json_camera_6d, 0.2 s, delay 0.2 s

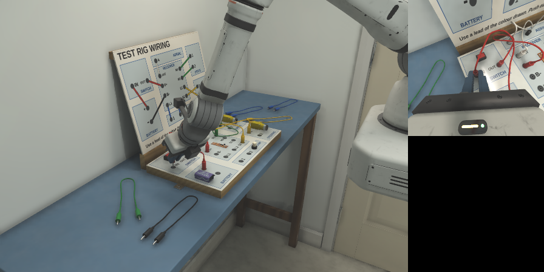R -83 60 961, -38 50 78, 79 -26 56, 10. Base. Camera 1346, 0 -90 -43
{"arm": {"position": [-0.083, 0.060, 0.961], "rotation": [-0.486, -0.823, 0.294, 0.786, -0.265, 0.559], "gripper": 0.010}, "base": [0.000, 0.000, 0.000]}

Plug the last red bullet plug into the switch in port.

{"arm": {"position": [-0.083, 0.066, 0.964], "rotation": [-0.486, -0.823, 0.294, 0.786, -0.264, 0.559], "gripper": 0.000}, "base": [0.000, 0.000, 0.000]}
